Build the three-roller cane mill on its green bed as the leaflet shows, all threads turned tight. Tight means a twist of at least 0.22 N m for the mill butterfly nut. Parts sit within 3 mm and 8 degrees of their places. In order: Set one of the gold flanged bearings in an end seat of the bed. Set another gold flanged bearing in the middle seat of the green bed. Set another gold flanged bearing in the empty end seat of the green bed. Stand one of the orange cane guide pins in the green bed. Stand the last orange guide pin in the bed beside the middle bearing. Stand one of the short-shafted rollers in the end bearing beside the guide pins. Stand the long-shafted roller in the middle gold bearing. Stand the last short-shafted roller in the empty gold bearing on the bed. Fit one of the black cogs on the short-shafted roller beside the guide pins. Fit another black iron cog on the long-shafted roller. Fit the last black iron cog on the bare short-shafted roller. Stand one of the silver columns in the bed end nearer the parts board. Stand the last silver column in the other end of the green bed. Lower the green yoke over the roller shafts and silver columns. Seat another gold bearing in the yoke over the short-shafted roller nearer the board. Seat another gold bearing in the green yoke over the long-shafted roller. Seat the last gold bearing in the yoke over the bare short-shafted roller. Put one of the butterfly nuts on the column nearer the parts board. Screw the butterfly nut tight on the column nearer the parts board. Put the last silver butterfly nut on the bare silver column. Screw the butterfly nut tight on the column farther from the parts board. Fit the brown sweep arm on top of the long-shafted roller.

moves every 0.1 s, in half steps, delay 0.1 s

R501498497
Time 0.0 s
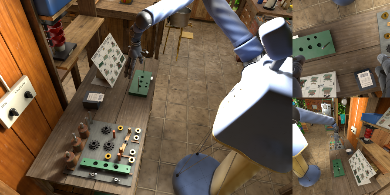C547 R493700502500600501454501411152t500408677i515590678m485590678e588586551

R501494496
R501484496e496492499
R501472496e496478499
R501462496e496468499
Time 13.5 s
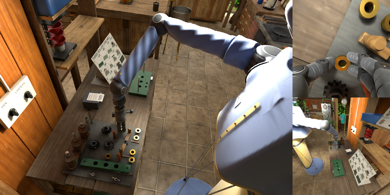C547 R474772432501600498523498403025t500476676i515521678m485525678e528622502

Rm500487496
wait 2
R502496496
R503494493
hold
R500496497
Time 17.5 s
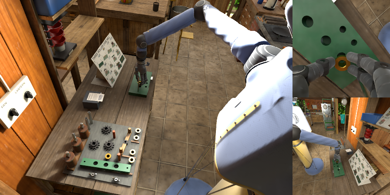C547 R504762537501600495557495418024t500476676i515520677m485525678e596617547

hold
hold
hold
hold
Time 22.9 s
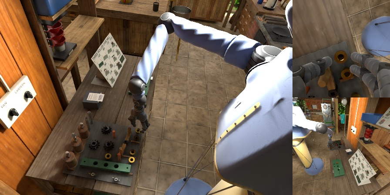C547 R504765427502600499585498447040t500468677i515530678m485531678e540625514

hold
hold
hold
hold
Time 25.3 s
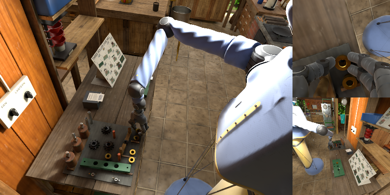C547 R503772428501600499585498447025t500476676i515523678m485525678e540631513

Rm500486496
hold
R500494497
R500482497
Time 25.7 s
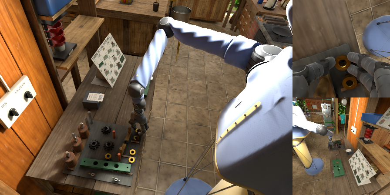C547 R503772428501600499585498447025t500476676i515522678m485525678e540631513

R502470503
R512466531
R521470561t500516494i500489496m500485495
R530478584498500501500t500518493i500487496m500483495
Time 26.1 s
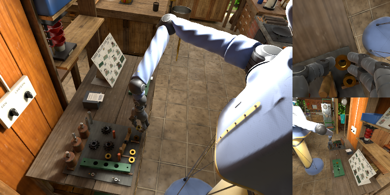C547 R505766435501600499585499447025t500476676i515522678m485525678e546626519

R534486596t500520492i500486495m500482494
R536488599t500521492i500485495m500481494e592480567
R533490599e592484560
R533490599e594484556
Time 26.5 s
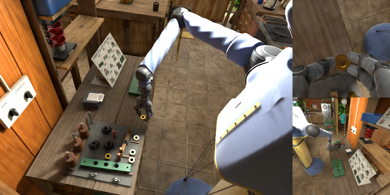C547 R512764454500600498585499447024t500476676i515522677m485524678e561623530

R533488599500500500500e593480549
R533490599
R530490601
R526490602
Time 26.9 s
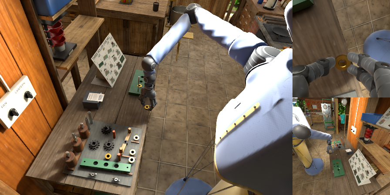C547 R519762476501600498585498447024t500476676i515522677m485524678e581620541

R521490603
R516490602501500502500e586508525
R510490604e581512521
R504490605e565504515
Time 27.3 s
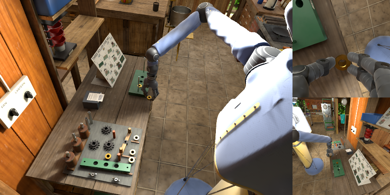C547 R523761499500600497585498447024t500477676i515522677m485524678e601619548

R495488604500500500500e543496509
R487490602e525494504
R477488602501500502500e511492502
R468490601
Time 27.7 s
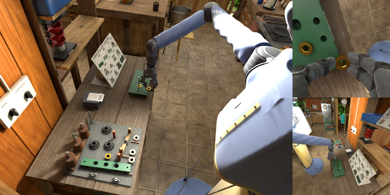C547 R521760523500600496585498447024t500477676i515522677m485524678e611619550

R462490595
R455492588
R452496581
R460506561
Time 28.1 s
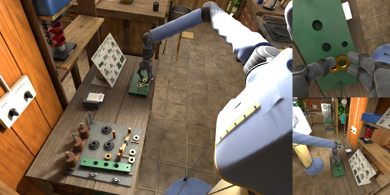C547 R512758544500600496585498447024t500476676i515522677m485524678e608618550

R469514539501500502500
R484518519
R498518504
R502510496
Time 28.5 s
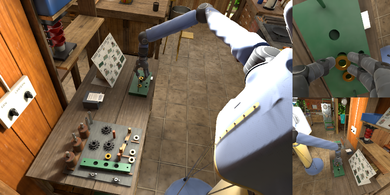C547 R507763552500600496585498447024t500476676i515522677m485524678e601621548

R502500496
hold
hold
hold
hold
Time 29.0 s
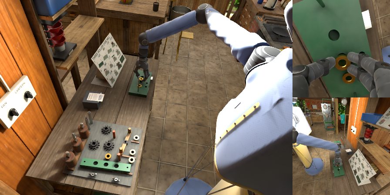C547 R506764552500600496585498447024t500477676i515522677m485524678e601621548

R500498497
R500502497499500498500e479500495
R502504496e478502496
R500504497e488508496
R503506498
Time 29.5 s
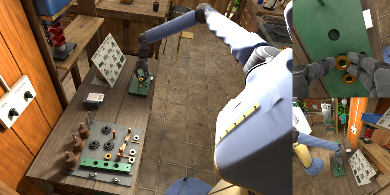C547 R506765551500600496585497447024t500477676i515522677m485524678e599621548

R503506498
R502504496
R500504497
R500504497
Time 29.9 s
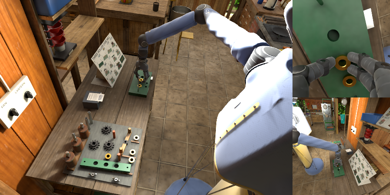C547 R506767551500600496585497447024t500477676i515522677m485524678e599622547

hold
hold
Rt500515494i500488496m500485495
Rt500505499i500496499m500495499
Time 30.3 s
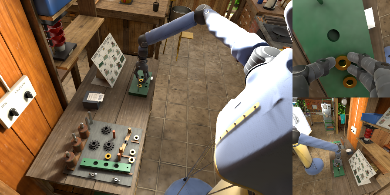C547 R506768551500600496585498447024t500477676i515522678m485524679e599622547

Rt500499500i500501500m500501500
Rt500498500i500502500m500502500
Rt500497500i500503500m500502500
Rt500495500i500503499m500503499
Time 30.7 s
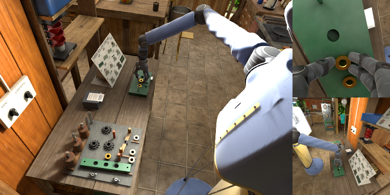C547 R506768551500600496585498447029t500475676i515525678m485528679e599623547

Rt500494500i500504500
Rt500493500i500503500m500501499
R500496497t500494501
R500482497
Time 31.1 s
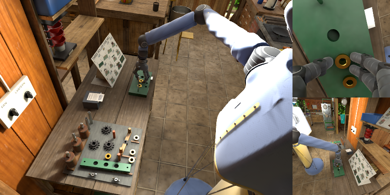C547 R506768551500600496585498447037t500469676i515529678m485529678e599623547

R495468493
R471464476500494500500t500501500
R444470456502488499500t500502500
R423478439502484499500
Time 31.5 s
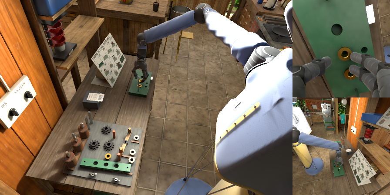C547 R502762548500600496586498450039t500468677i515529678m485529678e598621547

R417486431502484499500e411500467
R419488423500484500500t500501500e410498466
R423486419500484500500t500499500i500502500m500501500
R433486415501482502500
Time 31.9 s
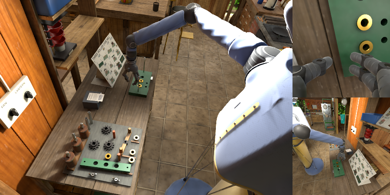C547 R484760533501600496592497461037t500469677i515529678m485529678e581619541

R435486411501482502500
R440490405501484502500m500501500
R445488402500484500500e428500458
R453488399500482500500e431496458
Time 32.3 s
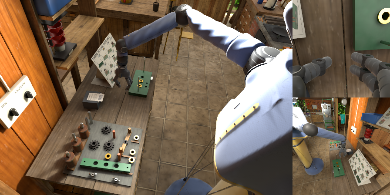C547 R470758514501600497596498473040t500468677i515531678m485530678e566619533

R459486397501482502500
R466488394501484502500
R471486393500484500500
R479488390500484500500
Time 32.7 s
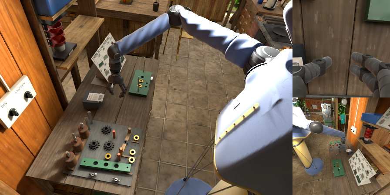C547 R461756492501600498599499486040t500468677i515531678m485530678e553618525

R482488388500484500500e447498457
R486488387500482500500e447498457
R491486387500482500500e450498457
R496486387500484500500e453498457
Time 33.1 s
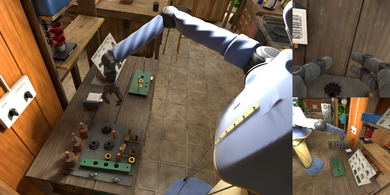C547 R456753465502600499600498500040t500468677i515531678m485531678e539616513

R499488388500484500500e454504456
R502488388500484500500e455502454
R505488389500482500500e455500451
R505488386500482500500e455502446
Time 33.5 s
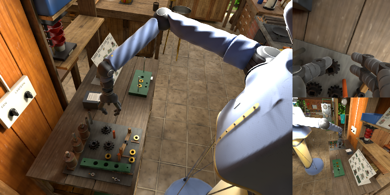C547 R456752444502600499599499511040t500468677i515531678m485531678e532616506

R508488387500484500500e456504445
R508488387500484500500e455500444
R509488388500482500500
R509490388500482500500
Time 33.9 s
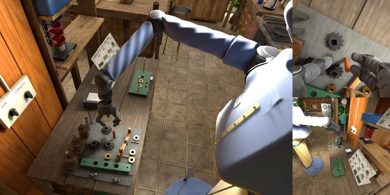C547 R458750420501600500597499524040t500468677i515531678m485531678e522615494

R509492388500484500500
R509500388500484500500
R507510389500484500500e457512422
R505528396500484500500
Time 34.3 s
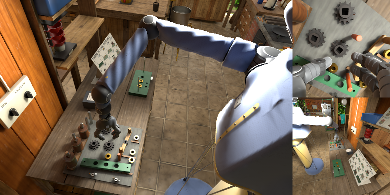C547 R459749396501600500593499536040t500468677i515531678m485531678e513616479

R505542411500484500500
R504550440500486500500
R502552472500490500500
R503544490
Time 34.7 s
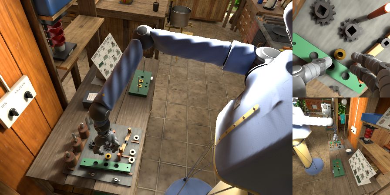C547 R459759380502600501589498546040t500468677i515531678m485531678e506622463

R502530499
R502512499
hold
hold
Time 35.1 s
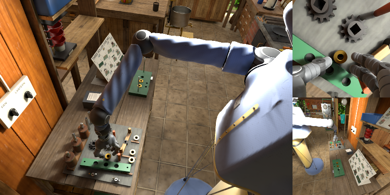C547 R460765379502600501588498547040t500468677i515531678m485531678e505627461

hold
R499516498
R496530501501500502500
R497532500
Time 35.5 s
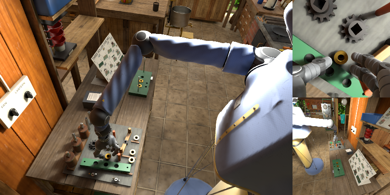C547 R459768379502600501588498547040t500468677i515531678m485531678e505628461

R499522498
R502512496
R502502496
hold
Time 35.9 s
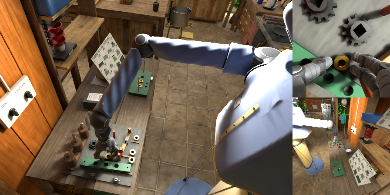C547 R459772380501600501588498547039t500469676i515531678m485531678e505632460

Rt500503500i500496500m500496500
Rt500504500m500495500
Rt500504500i500496500
R502498499t500504500i500496500m500495500
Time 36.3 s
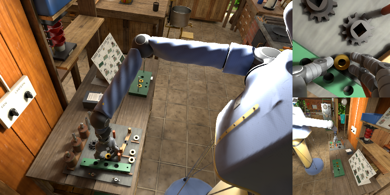C547 R459772379501600501588498547033t500472676i515528678m485527678e505632460

Rt500504500i500496500m500495500
Rt500499500i500496500m500500501
Ri500496500m500501500
Rt500504499i500498500m500496499
Rt500513496i500494498m500490497
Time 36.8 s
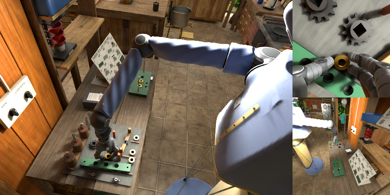C547 R459772380501600501588498547030t500472677i515523678m485525679e505632460

Rt500514496i500493498m500489497
Rt500514495i500491497m500488496
Rt500514495i500490496
hold
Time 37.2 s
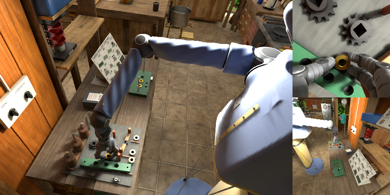C547 R459772380501600501588498547026t500475676i515523678m485524678e505632460

Rt500514495m500487496
hold
R500494497
R500482497
